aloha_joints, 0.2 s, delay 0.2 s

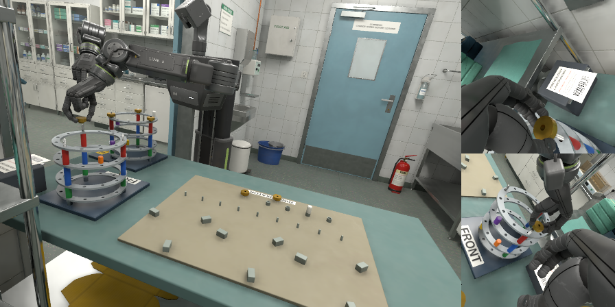R joints 95 19 -79 86 83 -68 17, 558 54 259, 0 0 -100, 62 78 0, 30, tips 13 18 105, 20 61 105, 5 61 105, -8 34 55, -18 33 50. L joints 94 42 -88 87 69 -65 40, 642 188 207, 0 0 -100, -99 14 0, 21, tips 12 -23 104, 20 -57 105, 5 -56 105, -9 -36 47, -18 -35 43. Torso joints 740. Base. Camera 925 946 400, -74 -58 -33, -65 75 13
[1.639, 0.741, -1.531, 1.514, 1.210, -1.141, 0.705, 0.26, 0.012, -0.023, 0.104, 0.020, -0.057, 0.105, 0.005, -0.056, 0.105, -0.009, -0.036, 0.047, -0.018, -0.035, 0.043, 1.651, 0.325, -1.373, 1.492, 1.444, -1.180, 0.299, 0.37, 0.013, 0.018, 0.105, 0.020, 0.061, 0.105, 0.005, 0.061, 0.105, -0.008, 0.034, 0.055, -0.018, 0.033, 0.050, 0.740, 0.000, 0.000, 0.000]

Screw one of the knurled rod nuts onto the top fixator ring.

[1.635, 0.746, -1.533, 1.525, 1.204, -1.139, 0.713, 0.07, 0.012, -0.031, 0.102, 0.020, -0.053, 0.104, 0.005, -0.052, 0.104, -0.009, -0.035, 0.047, -0.018, -0.034, 0.043, 1.651, 0.325, -1.373, 1.492, 1.444, -1.180, 0.299, 0.37, 0.013, 0.018, 0.105, 0.020, 0.060, 0.105, 0.005, 0.061, 0.105, -0.008, 0.034, 0.054, -0.017, 0.033, 0.050, 0.740, 0.000, 0.000, 0.000]
